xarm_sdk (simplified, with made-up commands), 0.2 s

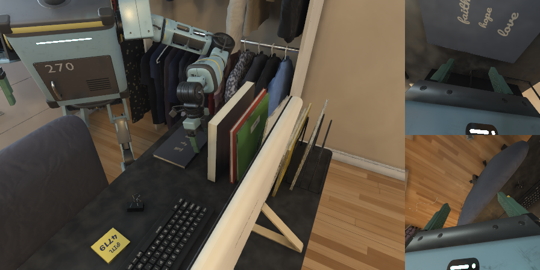R 448 -172 359, 0 0 -100, 0 100 0, 110. L 392 408 57, 15 16 -98, -72 70 0, 80. Camera 1171 187 716, -76 22 -61, 28 96 0
right.set_servo_cartesian([448.1, -172.4, 359.4, 179.9, 0.1, 179.9])
right.set_gripper_position(850)
left.set_servo_cartesian([392.4, 408.0, 56.6, 179.8, 12.5, -134.1])
left.set_gripper_position(618)

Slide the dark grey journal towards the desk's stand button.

right.set_servo_cartesian([448.0, -172.3, 359.4, 179.9, 0.1, 179.9])
left.set_servo_cartesian([394.8, 409.4, 43.6, 179.8, 12.5, -134.2])
